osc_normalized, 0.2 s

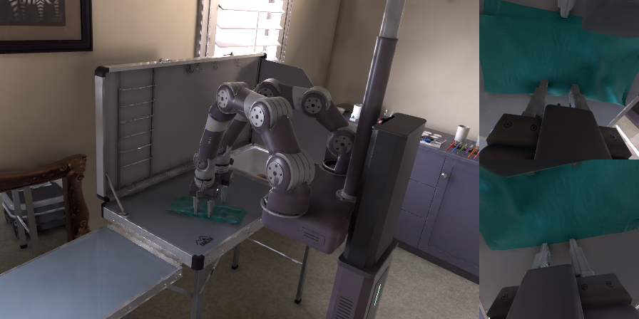R 475 -71 806, 0 0 -100, 93 37 -1, 38. L 442 52 810, 4 -14 -99, -94 -35 1, 42. Base. Camera -388 1137 1580, 50 -78 -37, -81 -58 11

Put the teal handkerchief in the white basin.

[0.002, -0.002, -0.002, 0.000, 0.001, 0.007, 0.20, -0.001, 0.000, -0.008, 0.000, 0.000, 0.000, 0.11, 0.000, 0.000, 0.000]
